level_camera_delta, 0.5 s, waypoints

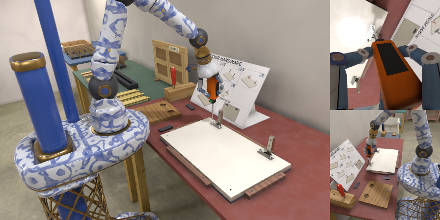R 181 422 1032, 26 95 14, 87 -30 40, 40, tips 0 -30 145, 27 16 145, -20 11 145. Base. Camera 610, -3 43 90, 100 8 0

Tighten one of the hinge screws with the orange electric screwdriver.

R499511500499499499485t500532484i462477475m535482475 B500500500
